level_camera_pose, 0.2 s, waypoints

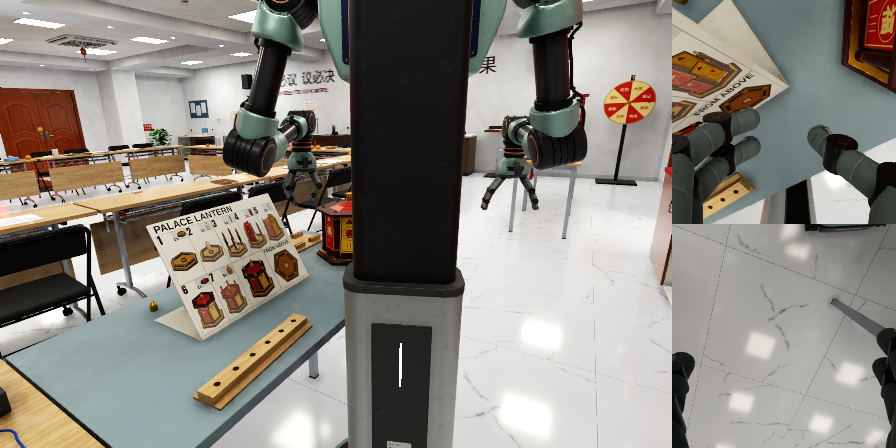R 529 283 1134, 0 100 0, -98 0 18, 126, tips 0 -75 146, 12 74 147, -12 74 147. L -112 247 1144, -4 100 -4, 94 5 35, 34, tips 0 26 145, 12 -25 146, -12 -25 147. Base. Camera 1249, -1 28 96, 100 3 0
R632571533500600500402500518126t500500500i500500500m500500500 L472562536496600496594505535034t500500500i500500500m500500500 B500500500

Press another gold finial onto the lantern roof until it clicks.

R632570533500600500402500518126 L471562536496600496594505535035m500500499
